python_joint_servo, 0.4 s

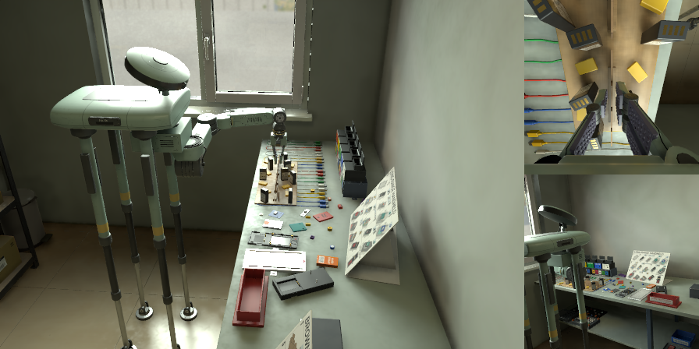R joints -93 97 87 85 84 94 98, 593 440 852, 0 0 -100, -100 2 0, 14. Torso joints 609. Base. Camera 639 -1603 1809, -6 89 -46, 100 6 0
arm.servo_j([-1.624, 1.686, 1.514, 1.488, 1.461, 1.639, 1.719])
arm.gripper.move(0.014)
torso.move(0.609)
base.move(0.000, 0.000, 0.000)

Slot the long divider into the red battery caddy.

arm.servo_j([-1.627, 1.658, 1.537, 1.498, 1.484, 1.608, 1.716])
